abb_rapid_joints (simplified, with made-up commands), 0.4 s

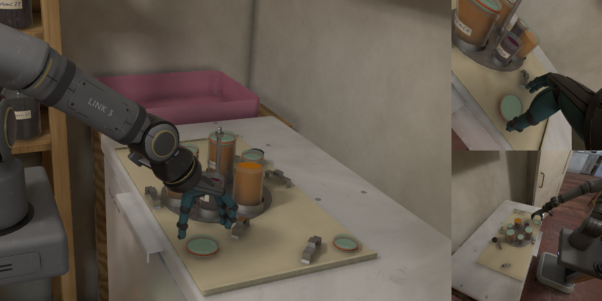R joints -73 -43 -100 135 -61 17 5, 400 -126 54, 0 0 -100, 98 18 0, 74, tips 13 -4 104, 18 82 105, 3 82 105. Torso joints 554. Base. Camera 71 -927 562, 38 84 -39, 92 -39 5
MoveAbsJ [-72.6,-42.9,-99.6,134.9,-60.8,16.5,5.3], v10, fine, tool0;
g_MoveTo 73.6;
Set_thumb [12.5,-3.9,104.3];
Set_index [17.7,82.1,105.3];
Set_middle [2.9,82.5,105.4];
Set_torso [553.6];
Set_base [0.0,0.0,0.0];

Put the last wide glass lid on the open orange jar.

MoveAbsJ [-81.1,-39.2,-111.0,135.1,-65.1,8.0,9.7], v150, fine, tool0;
g_MoveTo 73.9;
Set_thumb [12.6,-4.0,104.3];
Set_index [17.7,82.6,105.2];
Set_middle [2.9,82.7,105.4];
Set_base [0.0,-0.1,0.0];
